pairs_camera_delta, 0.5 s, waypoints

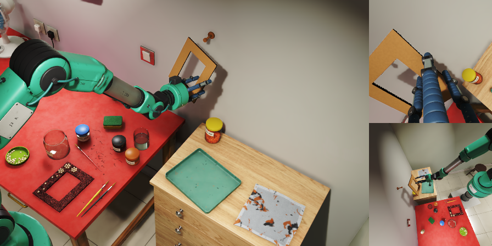R 71 -156 1697, 66 -32 69, 65 71 -29, 55. Camera 1660, 3 -67 -74

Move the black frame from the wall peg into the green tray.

position x=-17 y=+127 z=+16 rotation rx=-3.2 ry=-13.4 rz=+31.4 grip=-10
